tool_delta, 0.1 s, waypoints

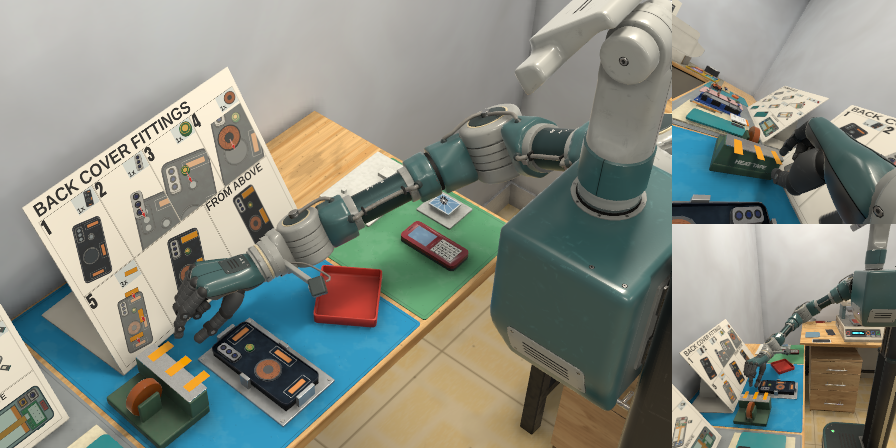R -229 1216 1000, -53 76 -38, -71 -64 -30, 11, tips 15 28 125, 15 65 125, 6 44 74, -10 40 66, -22 39 60. Base. Camera 1294, -1 70 71, 100 1 0

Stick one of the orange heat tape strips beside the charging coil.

R492509506491510488501t500500500i500501500m500500500r500500500l500500500 B500500500
